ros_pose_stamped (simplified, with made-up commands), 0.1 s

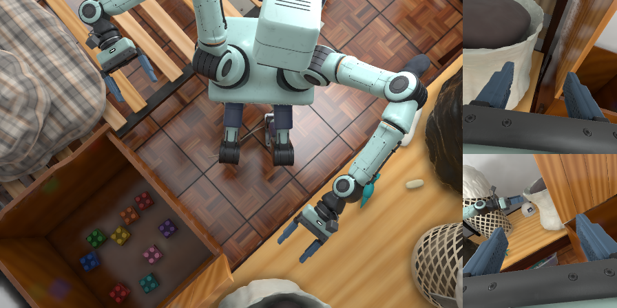R 108 -360 963, 84 52 -12, 49 -84 -24, 94. L 512 76 842, 74 -61 -30, -61 -78 8, 68. Camera 463 -113 2103, -16 1 -99, -4 100 1
right_pose: {position: {x: 0.1083, y: -0.3599, z: 0.9628}, orientation: {x: -0.740, y: -0.116, z: -0.610, w: 0.259}}
right_gripper: {position: 0.0940}
left_pose: {position: {x: 0.5121, y: 0.0756, z: 0.8425}, orientation: {x: 0.769, y: -0.240, z: 0.549, w: 0.224}}
left_gripper: {position: 0.0683}

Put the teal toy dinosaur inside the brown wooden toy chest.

right_pose: {position: {x: 0.1082, y: -0.3599, z: 0.9629}, orientation: {x: -0.739, y: -0.116, z: -0.611, w: 0.259}}
left_pose: {position: {x: 0.5007, y: 0.1244, z: 0.7796}, orientation: {x: 0.824, y: -0.240, z: 0.475, w: 0.194}}
